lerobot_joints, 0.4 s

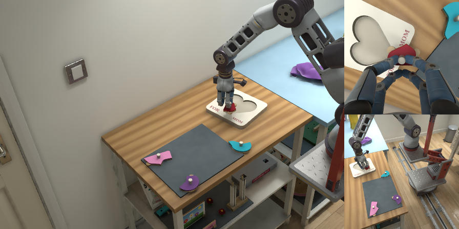R joints -14 36 106 0 39 -108, 792 134 924, -1 0 -100, -54 84 0, 8, tips 18 -11 146, 18 13 146, -18 6 146, -18 -4 145. Torso joints 443. Base. Camera -296 1159 2113, 64 -43 -64, -61 -79 -8
{"j1.pos": -14.3, "j2.pos": 35.7, "j3.pos": 105.6, "j4.pos": 0.0, "j5.pos": 39.5, "j6.pos": -108.4, "grip.pos": 7, "thumb_x.pos": 18.4, "thumb_y.pos": -11.3, "thumb_z.pos": 145.9, "index_x.pos": 18.4, "index_y.pos": 13.1, "index_z.pos": 145.7, "middle_x.pos": -18.4, "middle_y.pos": 6.3, "middle_z.pos": 145.7, "ring_x.pos": -18.4, "ring_y.pos": -4.2, "ring_z.pos": 145.5, "t1.pos": 443.1, "forward.pos": 0.0, "left.pos": 0.0, "turn_left.pos": 0.0}

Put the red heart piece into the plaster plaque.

{"j1.pos": -7.2, "j2.pos": 39.9, "j3.pos": 98.2, "j4.pos": -0.3, "j5.pos": 42.3, "j6.pos": -131.3, "grip.pos": 0, "thumb_x.pos": 18.4, "thumb_y.pos": 1.2, "thumb_z.pos": 140.3, "index_x.pos": 18.4, "index_y.pos": -5.8, "index_z.pos": 137.3, "middle_x.pos": -18.4, "middle_y.pos": -11.5, "middle_z.pos": 135.8, "ring_x.pos": -18.4, "ring_y.pos": 13.5, "ring_z.pos": 135.3, "t1.pos": 443.1, "forward.pos": 0.0, "left.pos": 0.0, "turn_left.pos": 0.0}
